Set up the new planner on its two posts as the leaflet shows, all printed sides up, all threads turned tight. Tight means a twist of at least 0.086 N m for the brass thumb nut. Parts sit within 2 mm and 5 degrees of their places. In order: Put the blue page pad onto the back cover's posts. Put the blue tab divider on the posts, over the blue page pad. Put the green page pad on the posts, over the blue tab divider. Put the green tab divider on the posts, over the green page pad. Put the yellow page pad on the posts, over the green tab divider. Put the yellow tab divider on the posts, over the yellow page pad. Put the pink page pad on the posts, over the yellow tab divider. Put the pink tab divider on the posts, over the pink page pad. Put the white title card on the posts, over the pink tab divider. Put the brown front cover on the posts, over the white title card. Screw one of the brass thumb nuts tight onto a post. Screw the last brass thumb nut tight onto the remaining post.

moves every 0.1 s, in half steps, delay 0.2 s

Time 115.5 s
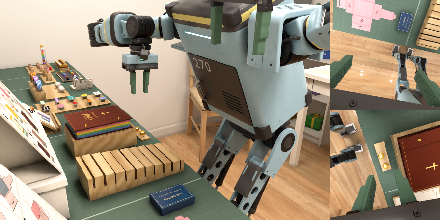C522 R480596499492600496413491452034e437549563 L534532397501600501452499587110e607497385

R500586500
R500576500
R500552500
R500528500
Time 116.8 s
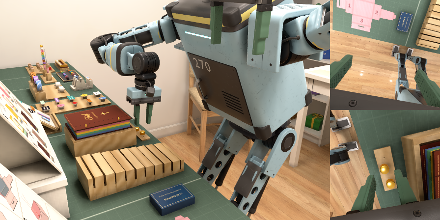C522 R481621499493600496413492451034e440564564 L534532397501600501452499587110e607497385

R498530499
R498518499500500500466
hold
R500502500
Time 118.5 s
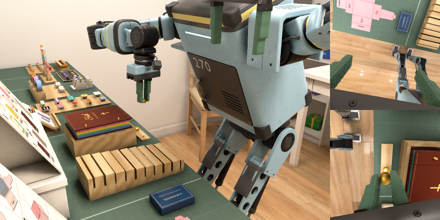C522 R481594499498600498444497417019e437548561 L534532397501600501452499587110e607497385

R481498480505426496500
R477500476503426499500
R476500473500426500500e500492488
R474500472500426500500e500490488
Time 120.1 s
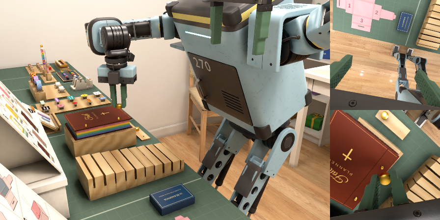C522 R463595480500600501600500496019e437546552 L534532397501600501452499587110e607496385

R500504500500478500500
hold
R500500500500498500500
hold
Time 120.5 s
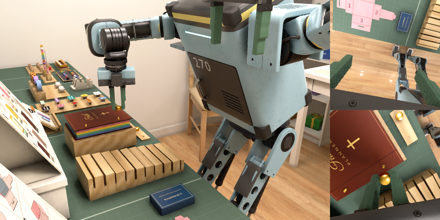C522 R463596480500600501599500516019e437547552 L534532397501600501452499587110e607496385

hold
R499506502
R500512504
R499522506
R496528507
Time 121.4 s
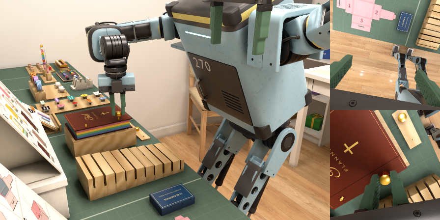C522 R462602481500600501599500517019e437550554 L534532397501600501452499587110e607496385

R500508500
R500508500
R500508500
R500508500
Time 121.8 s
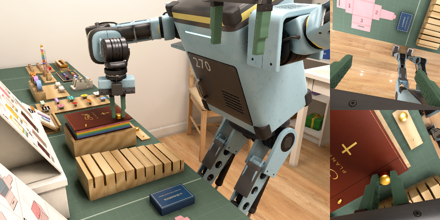C522 R462604481500600501599500517019e437550554 L534532397501600501452499587110e607496385

R500506500
hold
hold
R500504500499526502500
R500504500499554502500
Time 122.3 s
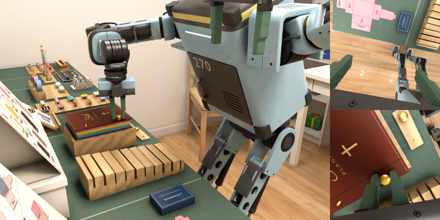C522 R462604481500600501599500517019e437550554 L534532397501600501452499587110e607496385

R500504500500584500500
R500504500500606500500
R500504500499618502500
R500504500499622502500
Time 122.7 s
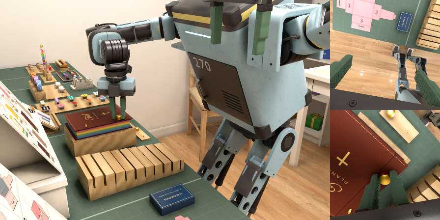C522 R462604481500600500592500462019e438552554 L534532397501600501452499587110e607496385

R500504500500622500500
R500504500500622500500
R499504502500622500500
R499504502500622500500e501510503
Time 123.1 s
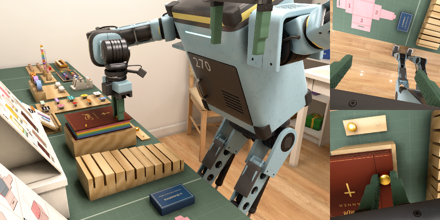C522 R462604481500600500539500408019e438555554 L534532397501600501452499587110e607496385

R499504502500620500500
R499504502500620500500
R499502502500622500500
R499502502502622501500
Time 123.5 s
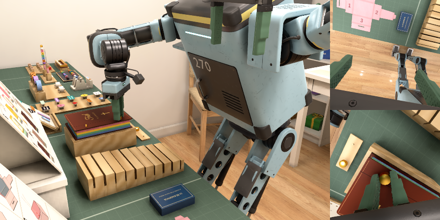C522 R462604481500600500454500411019e439558554 L534532397501600501452499587110e607497385

R499502502502622501500
R499502502501620503500
R499502502499620502500
R499502502500620500500
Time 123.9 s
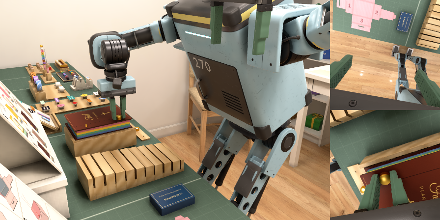C522 R462604481500600500402501481019e440561554 L534532397501600501452499587110e607497385

R499502502500622500500
R499502502502622501500
R499502502502620501500
R502502501500620500500
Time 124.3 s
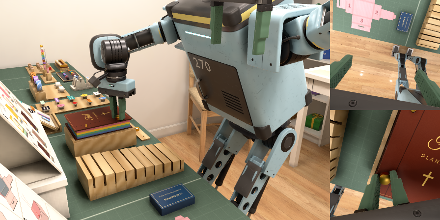C522 R462605481500600500423500564019e441566553 L534532397501600501452499587110e607497385

R502502501502620501500
R502502501502620501500
R500502500500622500500
R500502500500616500500e508518498
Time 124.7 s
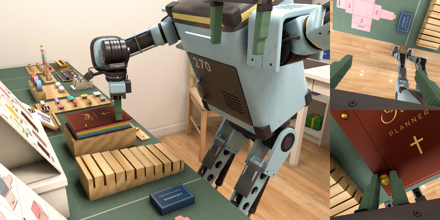C522 R462605481500600500512500599019e443570552 L534532397501600501452499587110e607497385

R500502500500596500500e496492503
R500502500500570500510e485468506
R500502500500538500500
hold
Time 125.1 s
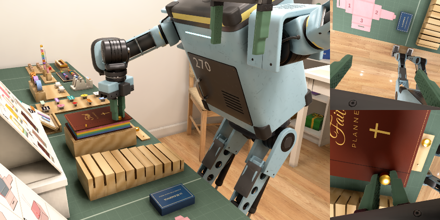C522 R462605481500600500574500568020e442569553 L534532397501600501452499587110e607497385

hold
R500500500500496500500e497488501
R500500500500476500500e489466503
R500498500500450500500
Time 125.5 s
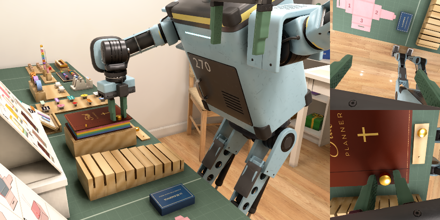C522 R462605481500600500577500564029e442568553 L534532397501600501452499587110e607497385

R500500500500418500500e486458504
R500500500500394500500e486454504
R500498500500384500500
R500500500500380500500
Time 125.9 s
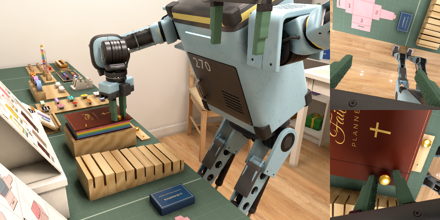C522 R462605481500600500541500591029e439559554 L534532397501600501452499587110e607497385

R500500500500380500500
R500500500501380498500
R500500500501380498500e496482500
R500500500500382500500
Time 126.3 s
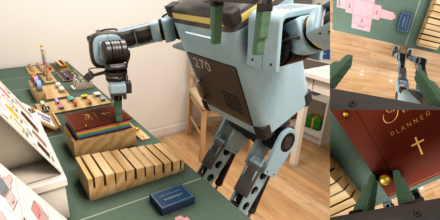C522 R462605481500600500456500590029e438556554 L534532397501600501452499587110e607497385

R500500500500382500500
R500500500500380500500
R500500500501380498500
R500500500501382498500e498484499
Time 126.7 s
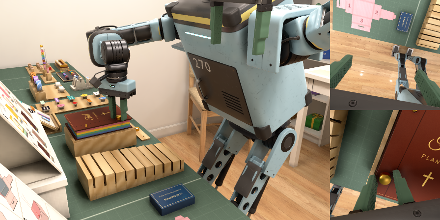C522 R462605481500600501403500523029e438553554 L534532397501600501452499587110e607497385

R500500500500382500500
R500500500500380500500
R500500500501380498500
R500500500501380498500
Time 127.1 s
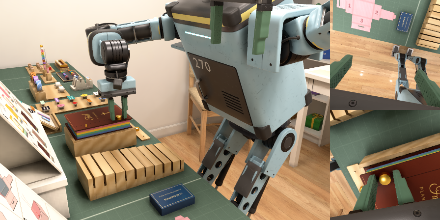C522 R462605481500600501420500439029e437550554 L534532397501600501452499587110e607497385

R500500500501380498500
R500500500500380500500e499486502
R500500500500382500500
R500500500501382498500
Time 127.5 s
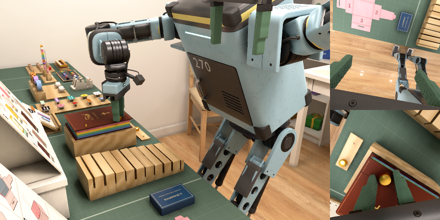C522 R462605481500600501508501400029e437548554 L534532397501600501452499587110e607497385

R500502500501380498500
R500500500500380500500
R500500500500380500500
R500498500501386498500e498486499
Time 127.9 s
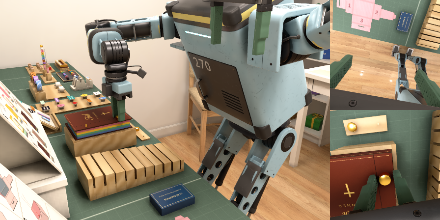C522 R462605481500600500582500443029e437547554 L534532397501600501452499587110e607496385

R500498500501406498500
R500500500500432500500
R500502500500462500500
hold
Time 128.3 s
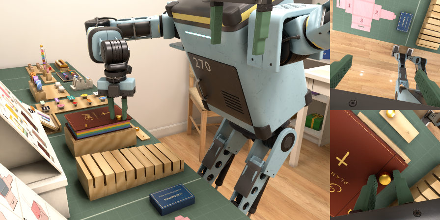C522 R462605481500600501600500504029e437545554 L534532397501600501452499587110e607497385

hold
hold
R500500500500500500471
hold
hold
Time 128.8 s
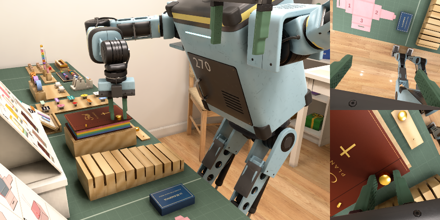C522 R462605481500600501599500514029e437545554 L534532397501600501452499587110e607497385

hold
R500500500500514500500
R500500500500536500500
R500500500500566500500
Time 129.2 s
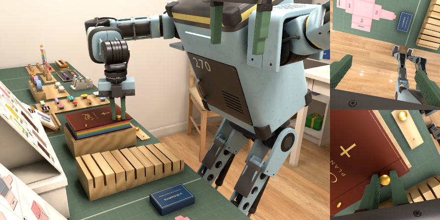C522 R462605481500600500599500511019e437545554 L534532397501600501452499587110e607497385

R500500500499596502500
R500500500499612502500
R500500500500618500500e500502500
R500500500500620500500
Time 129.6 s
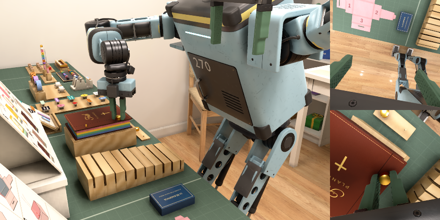C522 R462605481500600500591500459019e437547554 L534532397501600501452499587110e607497385

R500500500500620500500
R500498500500620500500
R500498500499618502500
R500498500501618503500
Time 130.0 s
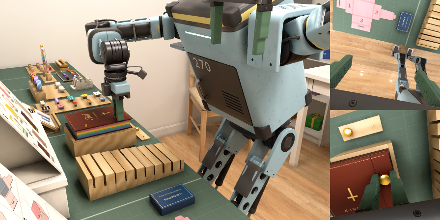C522 R462605481501600500515500401019e437548554 L534532397501600501452499587110e607497385

R500498500500620500500
R500498500500620500500
R500500500500618500500e500504500
R500498500500618500500
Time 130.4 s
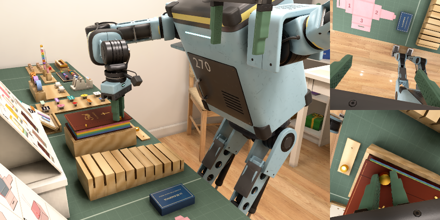C522 R462605481500600500434500425019e437551554 L534532397501600501452499587110e607497385

R500498500499620502500
R500498500499620502500
R500498500499618502500
R500498500499618502500
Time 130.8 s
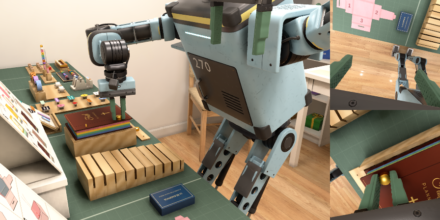C522 R462605481500600500400500493019e437553554 L534532397501600501452499587110e607497385

R500498500502620501500
R500498500502620501500e501506498
R500498500502620501500
R500498500499620502500
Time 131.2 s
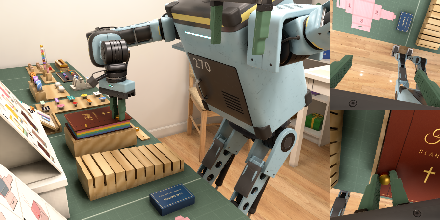C522 R462605481501600500431500572019e438555554 L534532397501600501452499587110e607497385

R500498500501618503500
R500498500502618501500
R500498500500620500500
R500498500500606500500
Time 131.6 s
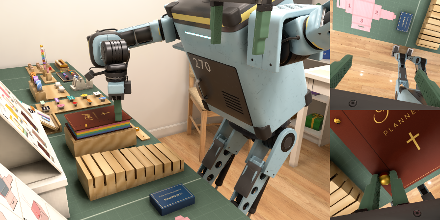C522 R462605481500600500522500597019e439558554 L534532397501600501452499587110e607497385

R500498500500582500500e503504499
R500498500500552500510
R500498500500524500500
R502502501
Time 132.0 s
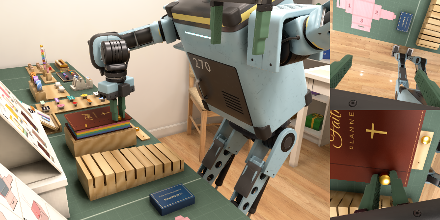C522 R462605481500600500573500569021e439560554 L534531397501600501452499587110e607496385

hold
R502500501500486500500
R500500500500462500500
R500500500500432500500
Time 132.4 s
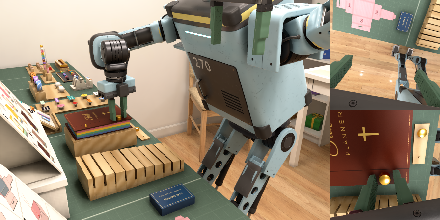C522 R462605481500600500576500565029e439560554 L534532397501600501452499587110e607496385

R500500500500404500500
R500500500500388500500
R500500500500382500500
R500500500500382500500
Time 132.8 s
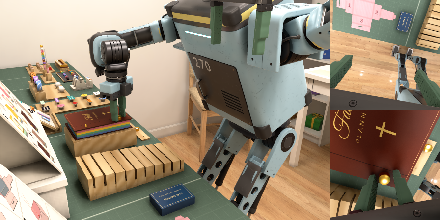C522 R462605481500600500519500598029e439558554 L534532397501600501452499587110e607496385

R500498500500382500500e496480500
R500500500500380500500
R500500500501380498500
R499500502501380498500
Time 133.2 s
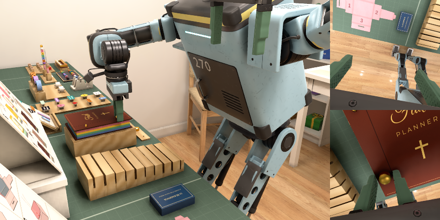C522 R462605481500600500445500584029e438555554 L534532397501600501452499587110e607497385

R500500500500380500500
R500500500500382500500
R500500500500382500500e497482501
R500500500500380500500
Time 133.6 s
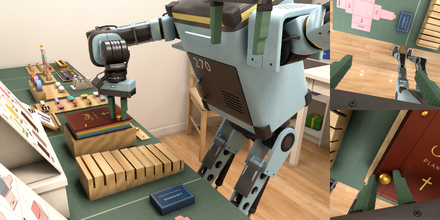C522 R462605481500600501400500500029e438553554 L534532397501600501452499587110e607497385

R500500500501380498500
R500500500501380498500
R498498499500380500500
R500500500500380500500
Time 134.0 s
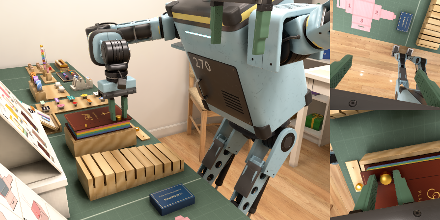C522 R462605481500600501437501422029e437550554 L534532397501600501452499587110e607496385

R500500500501382498500
R500500500501382498500e497486501
R500500500500380500500
R500500500500380500500
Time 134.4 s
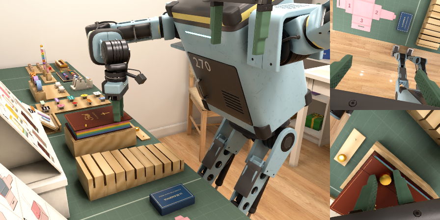C522 R462605481500600501509501400029e437548554 L534532397501600501452499587110e607497385

R500500500501380498500
R500500500501382498500
R500500500500382500500e499486497
R500500500500394500500
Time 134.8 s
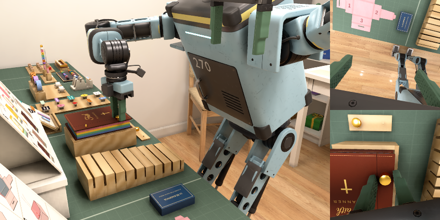C522 R462605481500600501588500453029e437547554 L534532397501600501452499587110e607497385

R500500500500416500500
R500500500500448500500
R500498500500478500500
R500500500500494500500
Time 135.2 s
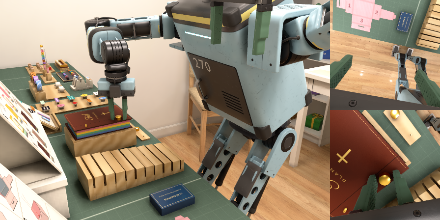C522 R462605481500600500599500513029e437545554 L534532397501600501452499587110e607497385

R500500500
hold
R500500500500502500471
hold
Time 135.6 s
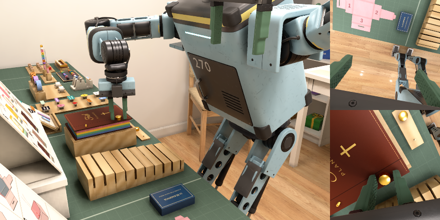C522 R462605481500600500599500516029e437545554 L534532397501600501452499587110e607497385

R500500500500500500500
hold
R500500500500512500500
R500500500500536500500
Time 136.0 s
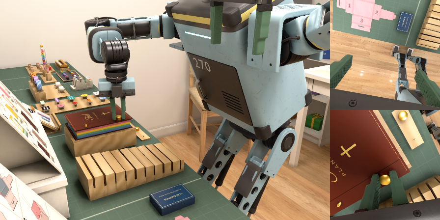C522 R462605481500600500599500516018e437545554 L534532397501600501452499587110e607497385

R500500500500566500500
R500500500500596500500
R500500500500614500500
R500500500500618500500
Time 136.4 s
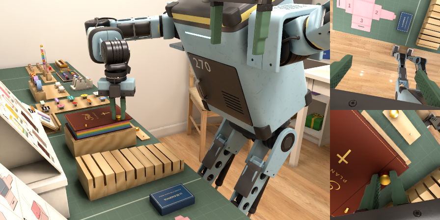C522 R462605481500600500595500470018e437546554 L534532397501600501452499587110e607497385

R500500500500618500500e500502500
R500500500499620502500
R500500500499620502500
R499500502500620500500
